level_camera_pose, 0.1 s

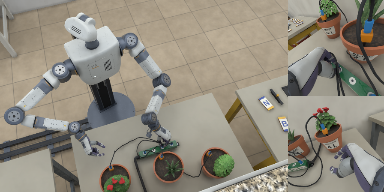R -269 1438 424, 82 57 -2, -3 0 -100, 17, tips 15 24 124, 15 70 126, 6 43 74, -10 41 65, -21 39 59. L 100 1456 462, -7 93 -35, -98 1 20, 0, tips 15 -36 125, 17 -54 125, 6 -44 69, -10 -41 61, -21 -40 55. Base. Camera 1540, -1 87 49, 100 1 0
R433859356582557498497500400017t500500500i500500500m500500500r500500500l500500500 L525864365493593465402501520000t500500500i500500500m500500500r500500500l500500500 B500500500

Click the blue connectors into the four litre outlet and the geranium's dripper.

R433860356582557498497500400018m500500499r500500499 L525869366493594466402500520000t501486495i502512495m500500497r500499497l500499498
